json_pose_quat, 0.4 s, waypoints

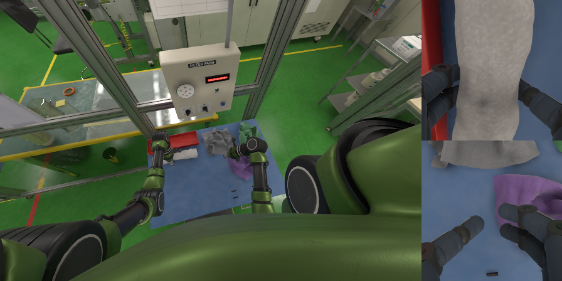R 380 -211 970, 26 0 -97, 0 -100 0, 14, tips 0 -16 145, 12 15 146, -12 15 146. L 500 152 854, 19 -4 -98, -98 0 -19, 34, tips 0 24 143, 12 -27 146, -12 -27 146. Base. Camera 96 -15 1773, 45 -11 -88, -23 -97 0
{"right": {"position": [0.380, -0.211, 0.970], "rotation": [0.000, 0.991, 0.000, 0.131], "gripper": 0.014, "thumb": [0.000, -0.016, 0.145], "index": [0.012, 0.015, 0.146], "middle": [-0.012, 0.015, 0.146]}, "left": {"position": [0.500, 0.152, 0.854], "rotation": [0.054, -0.702, 0.705, -0.079], "gripper": 0.034, "thumb": [0.000, 0.024, 0.143], "index": [0.012, -0.027, 0.146], "middle": [-0.012, -0.027, 0.146]}, "base": [0.000, 0.000, 0.000]}

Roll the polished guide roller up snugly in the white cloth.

{"right": {"position": [0.380, -0.211, 0.971], "rotation": [0.000, 0.991, 0.000, 0.132], "gripper": 0.015, "thumb": [0.000, -0.017, 0.146], "middle": [-0.012, 0.016, 0.147]}, "left": {"position": [0.498, 0.153, 0.843], "rotation": [0.035, -0.704, 0.707, -0.061], "gripper": 0.019, "thumb": [0.000, -0.006, 0.129], "index": [0.012, 0.000, 0.137], "middle": [-0.012, 0.000, 0.137]}, "base": [-0.001, 0.000, 0.000]}
